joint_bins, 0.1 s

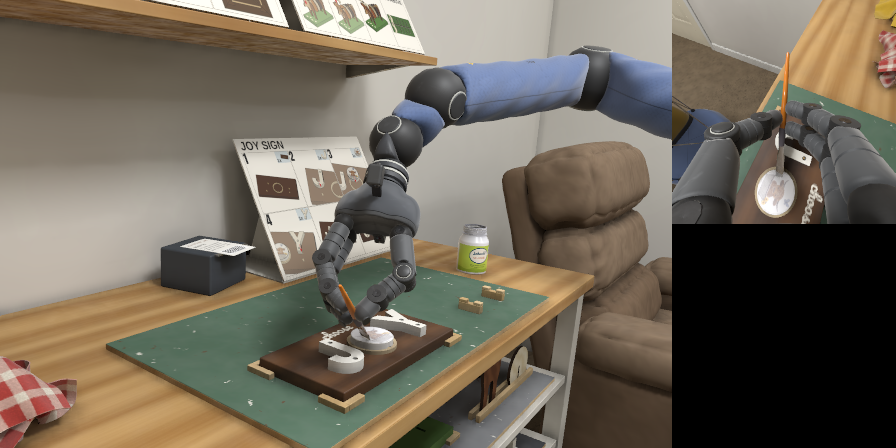R joints 107 28 -102 112 -35 28 169, 620 184 111, -26 67 -70, 93 36 0, 2, tips 0 -13 176, 15 11 177, -15 11 178. Torso joints 455. Base. Camera 238 725 345, 60 -78 -20, -79 -62 5

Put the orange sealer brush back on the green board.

128 132 128 131 128 128 127 0 128 128 128 128 128 128 128 128 128 129 128 128 128
